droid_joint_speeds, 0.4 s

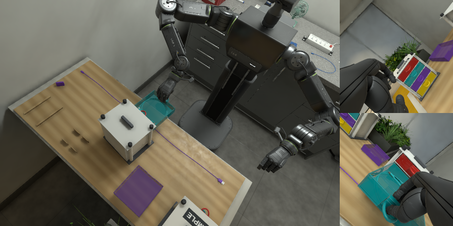R joints 102 53 -121 119 28 -55 91, 546 -188 150, 25 1 -97, 97 6 25, 4, tips 14 26 104, 16 44 105, 5 43 104, -10 42 101, -24 44 92. L joints 38 66 -29 107 54 -42 13, 599 327 259, 51 -3 -86, -81 32 -50, 15, tips 14 -20 90, 14 -59 92, 6 -36 62, -8 -34 55, -18 -32 50. Torso joints 799. Base. Camera 1060 100 1010, -47 -22 -85, -61 78 14

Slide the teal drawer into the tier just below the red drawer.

[-0.01, 0.06, 0.01, 0.13, -0.05, -0.08, 0.03, 1.00, 0.000, 0.000, 0.000, 0.000, 0.000, 0.000, 0.000, 0.000, 0.000, 0.000, 0.000, 0.000, 0.000, 0.000, 0.000, -0.01, 0.02, 0.01, 0.02, 0.00, 0.00, 0.02, 0.81, 0.000, 0.000, 0.000, 0.000, 0.000, 0.000, 0.000, 0.000, 0.000, 0.000, 0.000, 0.000, 0.000, 0.000, 0.000, 0.000, 0.001, 0.000, 0.001]
